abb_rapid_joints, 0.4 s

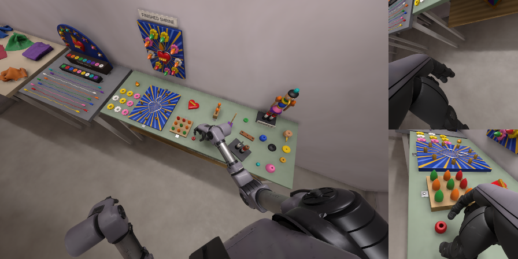R joints 1 2 94 26 -62 -2, 477 -200 68, -7 37 -93, 100 9 -4, 25, tips 15 19 124, 23 74 125, 5 43 74, -11 40 66, -27 38 59. L joints -15 3 139 -10 -108 -12, 276 329 225, -34 28 -90, -93 1 36, 96, tips 15 12 123, 26 -105 124, 5 -106 125, -16 -106 122, -40 -102 103. Torso joints 577. Base. Head -28 66. Camera 213 -28 887, 36 -19 -91, -47 -88 0
T_ROB_R: MoveAbsJ [0.9,2.3,93.9,25.5,-61.7,-1.9], vmax, fine, tool0;
T_ROB_R: g_MoveTo 25.3;
T_ROB_R: Set_thumb [14.9,18.5,124.1];
T_ROB_R: Set_index [22.9,74.1,125.4];
T_ROB_R: Set_middle [5.0,43.5,73.9];
T_ROB_R: Set_ring [-11.3,40.1,65.5];
T_ROB_R: Set_little [-27.1,37.9,59.2];
T_ROB_L: MoveAbsJ [-14.7,2.9,139.5,-10.3,-107.7,-12.1], vmax, fine, tool0;
T_ROB_L: g_MoveTo 96.0;
T_ROB_L: Set_thumb [15.0,12.0,123.1];
T_ROB_L: Set_index [25.9,-105.5,124.4];
T_ROB_L: Set_middle [5.0,-106.2,125.3];
T_ROB_L: Set_ring [-16.1,-106.3,121.7];
T_ROB_L: Set_little [-39.7,-102.0,103.2];
Set_torso [576.7];
Set_base [0.0,0.0,0.0];
Set_head [-27.9,65.9];

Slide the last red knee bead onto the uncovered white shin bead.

T_ROB_R: MoveAbsJ [2.0,-2.2,90.3,18.1,-57.8,2.2], vmax, fine, tool0;
T_ROB_R: g_MoveTo 25.5;
T_ROB_R: Set_thumb [15.0,18.5,124.2];
T_ROB_R: Set_index [22.9,73.4,125.4];
T_ROB_R: Set_middle [5.0,44.1,73.3];
T_ROB_R: Set_ring [-11.4,40.1,65.6];
T_ROB_R: Set_little [-27.5,38.2,59.1];
T_ROB_L: MoveAbsJ [-14.7,3.0,139.5,-10.2,-107.7,-12.0], vmax, fine, tool0;
Set_base [0.2,0.1,0.0];
